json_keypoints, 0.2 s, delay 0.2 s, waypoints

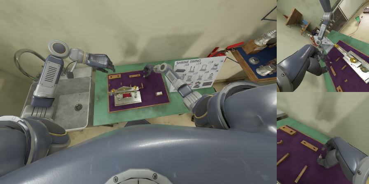R 565 -146 96, -7 43 -90, 98 17 1, 20, tips 15 22 124, 15 71 126, 6 43 75, -10 40 66, -21 39 59. L 442 109 360, 13 -27 -95, 20 95 -24, 20, tips 15 -23 125, 15 -71 125, 6 -43 74, -10 -40 66, -22 -39 59. Base. Head -9 67. Camera 92 -9 824, 38 -6 -92, -15 -99 0
{"right": {"points": [572.7, -198.2, 204.2, 545.2, -149.7, 96.0, 584.4, -142.8, 96.5], "thumb": [15.2, 22.5, 124.4], "index": [15.2, 71.0, 125.6], "middle": [6.3, 43.4, 74.6], "ring": [-9.7, 40.3, 65.8], "little": [-21.5, 39.3, 59.5]}, "left": {"points": [426.8, 141.3, 474.4, 446.1, 127.9, 355.0, 438.4, 90.3, 364.5], "thumb": [14.7, -22.7, 124.6], "index": [14.9, -70.9, 125.3], "middle": [6.2, -43.4, 73.9], "ring": [-9.9, -39.9, 65.9], "little": [-21.6, -39.2, 59.5]}, "base": [0.0, 0.0, 0.000], "head": [-0.154, 1.174]}

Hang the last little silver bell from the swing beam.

{"right": {"points": [579.5, -209.8, 189.6, 550.9, -163.7, 80.7, 589.6, -156.1, 80.9], "thumb": [15.1, 22.4, 124.5], "index": [15.5, 71.0, 125.2], "middle": [5.7, 43.0, 74.5], "ring": [-9.8, 40.7, 66.4], "little": [-21.4, 39.4, 60.1]}, "left": {"points": [444.7, 113.3, 490.9, 452.9, 104.7, 369.8, 450.4, 65.9, 379.0], "thumb": [14.6, -22.7, 124.6], "index": [14.7, -70.5, 125.3], "middle": [6.1, -43.6, 74.2], "ring": [-10.0, -39.8, 65.8], "little": [-21.3, -39.2, 59.5]}, "base": [0.6, 0.0, 0.000], "head": [-0.151, 1.160]}
